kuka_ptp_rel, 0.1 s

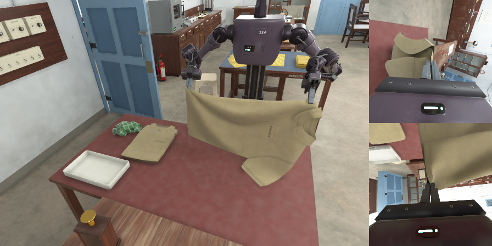R joints -6 43 20 132 -63 -44 86, 516 -302 412, 82 7 -56, -5 100 4, 2. L joints -6 46 18 132 -62 -47 -2, 517 312 412, 82 0 -57, 57 0 82, 3. Torso joints 915. Base. Camera 1562 144 932, -76 -35 -55, -38 92 -7

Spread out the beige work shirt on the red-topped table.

R: PTP_REL {A1 -0.05, A2 -0.12, A3 1.33, A4 1.12, A5 0.11, A6 0.43, A7 0.11}
R: GRIP(0.5)
L: PTP_REL {A1 -0.17, A2 -0.04, A3 1.36, A4 1.15, A5 0.23, A6 0.33, A7 0.04}
L: GRIP(1.7)
